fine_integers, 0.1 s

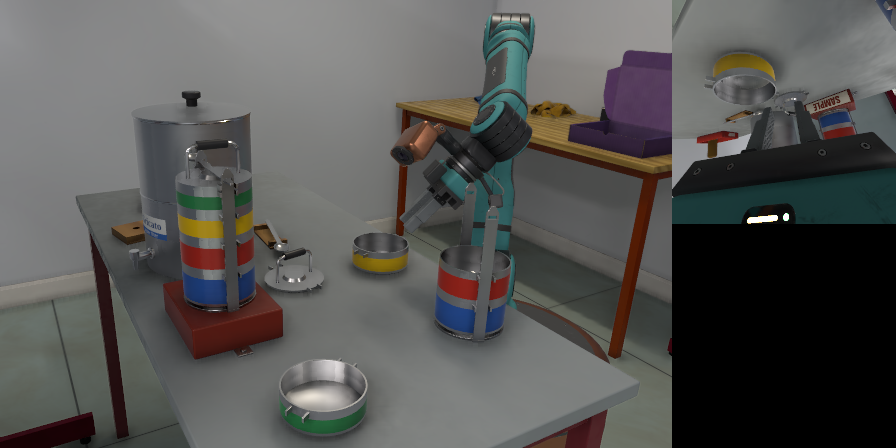R 403 66 115, 55 -39 -74, 58 81 1, 30. Camera 1166 758 481, -61 -72 -34, -77 64 2
40325,6608,11486,7413,23004,-2805,2960

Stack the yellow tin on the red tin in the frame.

42856,3344,9507,7686,22842,-3045,2960
